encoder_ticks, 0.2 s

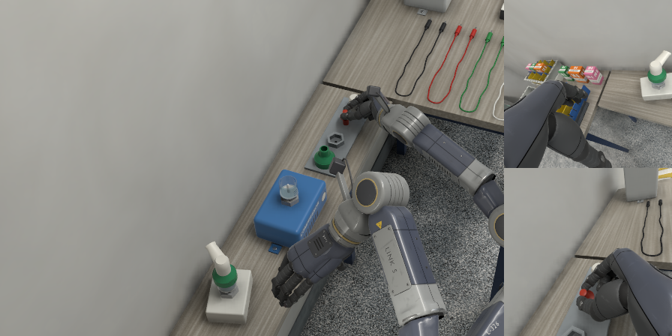R joints -54 32 79 95 -52 -40 89, 582 -341 53, 81 -2 -59, -2 -100 1, 2, tips 15 32 124, 16 56 126, 6 44 74, -10 40 66, -21 39 59. L joints 56 97 -66 110 65 -106 86, 481 270 275, 7 -4 -100, -77 -63 -3, 96, tips 15 12 123, 21 -106 124, 4 -106 125, -13 -107 122, -28 -104 102. Torso joints 584. Base. Camera 185 1020 1497, 29 -59 -75, -94 -33 -11
1431,2409,2951,3124,1452,1594,3066,2,15,32,124,16,56,126,6,44,74,-10,40,66,-21,39,59,2688,3152,1294,3297,2784,842,3022,96,15,12,123,21,-106,124,4,-106,125,-13,-107,122,-28,-104,102,584,0,0,2048

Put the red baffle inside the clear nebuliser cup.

1431,2410,2949,3127,1452,1591,3064,0,16,45,120,18,44,121,6,43,72,-10,40,63,-20,39,56,2688,3152,1295,3297,2785,842,3022,96,15,12,123,21,-106,124,4,-106,125,-13,-107,122,-28,-104,102,584,0,0,2048
